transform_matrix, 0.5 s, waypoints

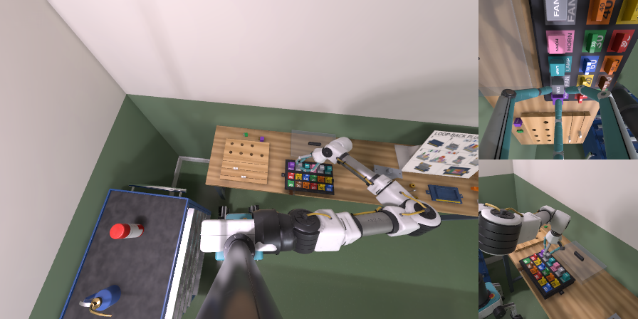R 396 -387 79, 4 36 -93, -79 58 19, 28, tips 0 -22 199, 19 13 199, -13 8 198. Base. Camera 31 -13 1112, 36 0 -93, -1 -100 -1
matrix: -0.613 -0.789 0.038 0.396 -0.728 0.583 0.361 -0.387 -0.307 0.194 -0.932 0.079; gripper: 0.028; thumb: 0.000 -0.022 0.199; index: 0.019 0.013 0.199; middle: -0.013 0.008 0.198
base: 0.000 0.000 0.000

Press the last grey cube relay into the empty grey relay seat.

matrix: -0.615 -0.788 0.014 0.396 -0.779 0.611 0.143 -0.388 -0.121 0.077 -0.990 0.083; gripper: 0.034; thumb: 0.000 -0.023 0.199; index: 0.020 0.012 0.199; middle: -0.020 0.012 0.199
